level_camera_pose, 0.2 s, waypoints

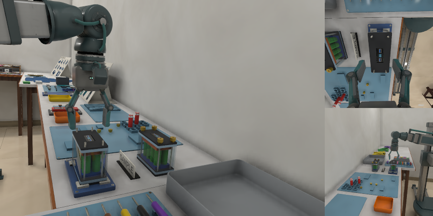R -160 153 518, 2 100 1, -86 2 -52, 66. Base. Camera 1086, 2 19 98, 100 -9 0
R460538379502600501414502448066 B500500500

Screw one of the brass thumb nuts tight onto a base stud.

R458536390501600501424501435066
